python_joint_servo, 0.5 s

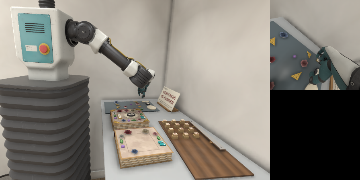R joints -2 54 96 66 -57 -20, 435 -459 82, 0 1 -100, 93 36 0, 38, tips 15 10 114, 15 83 115, 6 44 74, -10 40 66, -22 39 60. Torso joints 462. Base. Camera -704 -465 398, 97 5 -23, 6 -100 5
arm.servo_j([-0.033, 0.948, 1.679, 1.152, -0.989, -0.341])
arm.gripper.move(0.038)
arm.move_thumb(0.015, 0.010, 0.114)
arm.move_index(0.015, 0.083, 0.115)
arm.move_middle(0.006, 0.044, 0.074)
arm.move_ring(-0.010, 0.040, 0.066)
arm.move_little(-0.022, 0.039, 0.060)
torso.move(0.462)
base.move(0.000, 0.000, 0.000)

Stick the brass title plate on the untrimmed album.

arm.servo_j([0.101, 0.743, 1.594, 0.631, -1.055, 0.183])
